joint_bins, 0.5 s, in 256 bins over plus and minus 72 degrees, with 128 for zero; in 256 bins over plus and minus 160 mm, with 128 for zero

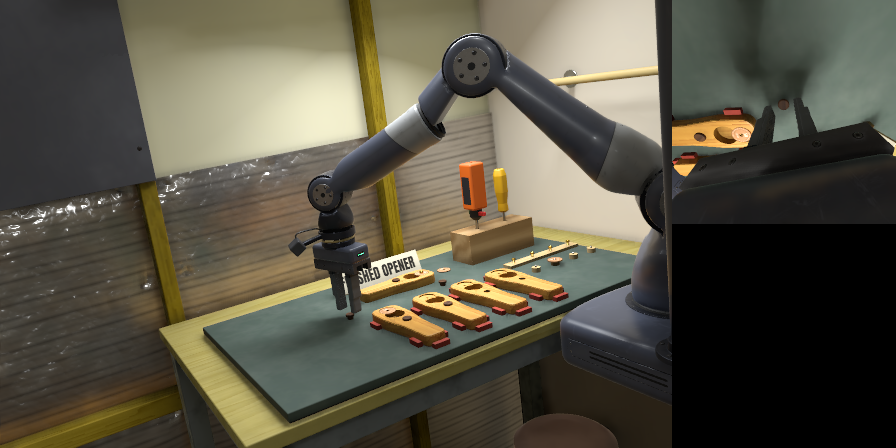R joints -43 54 63 0 63 117, 477 383 47, 0 0 -100, 96 27 0, 30. Torso joints 519. Base. Camera -534 847 437, 89 -41 -20, -44 -88 -15

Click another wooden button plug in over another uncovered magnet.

128 130 128 128 126 128 69 128 128 128 128
